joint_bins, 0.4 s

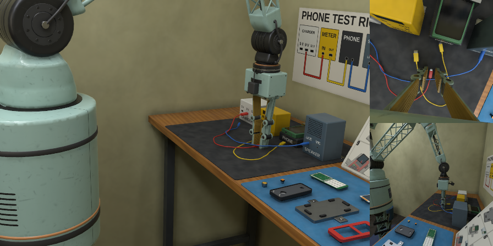R joints 37 53 108 0 20 4, 625 -445 24, 0 0 -100, -65 -76 0, 26. Torso joints 230. Base. Camera -825 -620 523, 91 28 -30, 30 -95 3

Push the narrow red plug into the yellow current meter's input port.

128 126 135 128 123 129 38 128 128 128 128
